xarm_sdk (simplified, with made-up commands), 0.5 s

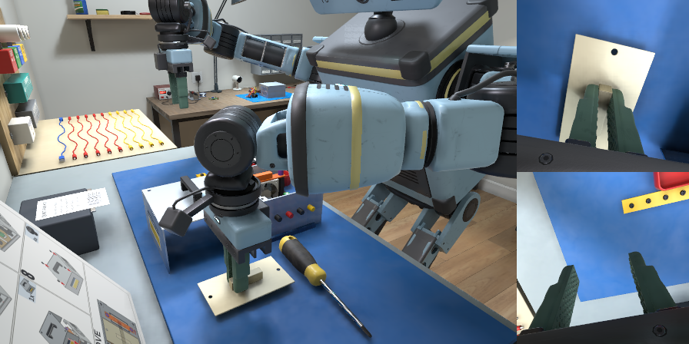R 548 -221 200, 0 0 -100, -1 100 0, 50. L 619 242 36, 0 -1 -100, 2 -100 1, 11. Base. Camera 768 583 365, -44 -80 -40, -88 48 -1
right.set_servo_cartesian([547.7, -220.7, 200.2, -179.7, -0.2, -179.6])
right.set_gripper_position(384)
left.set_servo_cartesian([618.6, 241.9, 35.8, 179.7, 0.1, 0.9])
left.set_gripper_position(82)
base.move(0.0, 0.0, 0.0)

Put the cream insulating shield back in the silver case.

right.set_servo_cartesian([547.3, -220.9, 200.3, -179.7, -0.2, -179.6])
left.set_servo_cartesian([581.4, 212.8, 107.9, 179.8, 0.1, 0.9])
left.set_gripper_position(0)
base.move(0.0, 0.1, 0.0)
